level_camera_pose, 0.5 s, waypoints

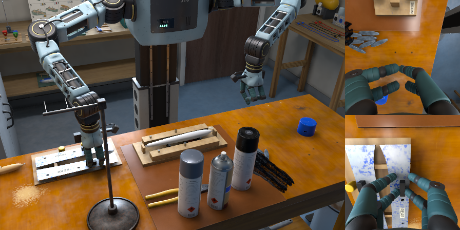R -248 790 922, 0 100 0, 38 0 -93, 22, tips 19 -19 131, 19 19 131, -19 12 130, -19 -12 130. L 306 694 1172, 0 100 0, -37 0 93, 0, tips 1 -1 132, 19 -13 106, -19 -13 105, -19 13 106. Base. Camera 824, 1 55 84, 100 -2 0
R438697481500600500538500407022t500500500i500500500m500500500r500500500 L577674543500600500463500593000t500500500i500500500m500500500r500500500 B500500500

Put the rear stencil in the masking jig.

R438693481500600500538500407022m500488494r500513494 Lt499500500i500501500m500500501
